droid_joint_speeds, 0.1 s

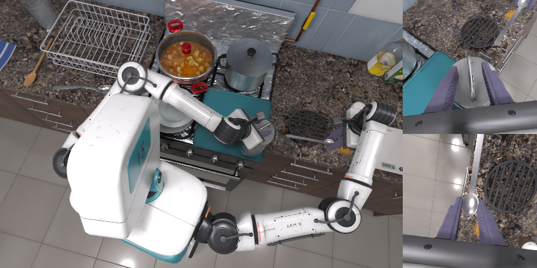R joints 109 60 -94 62 -86 104 -101, 508 -500 212, 1 2 -100, 97 24 2, 27. L joints 115 -12 -95 89 -109 64 76, 446 -247 244, 57 -42 -71, -59 -81 0, 44. Torso joints 408. Base. Camera 8 -163 1093, 35 12 -93, 41 -91 4

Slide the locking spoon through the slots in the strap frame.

[-0.01, -0.01, 0.00, -0.02, 0.00, 0.00, -0.01, 1.00, -0.01, 0.00, 0.00, -0.01, 0.00, 0.00, -0.01, 0.65, 0.000, 0.000, 0.000, 0.00]
